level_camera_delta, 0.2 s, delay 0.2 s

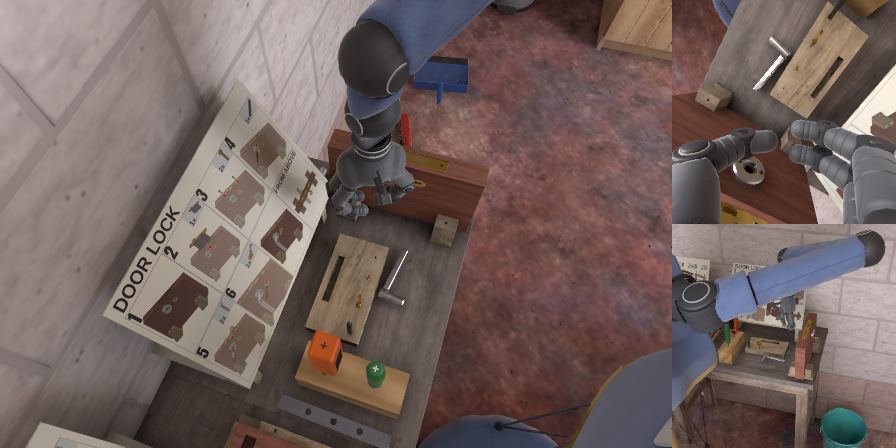R 25 796 456, 0 100 1, -98 0 -18, 13, tips 0 -18 158, 15 17 160, -15 17 160. Base. Camera 1769, -4 89 46, 100 5 0

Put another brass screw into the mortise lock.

R496561430499500500501t500500500i500499500m500500500 B500500500
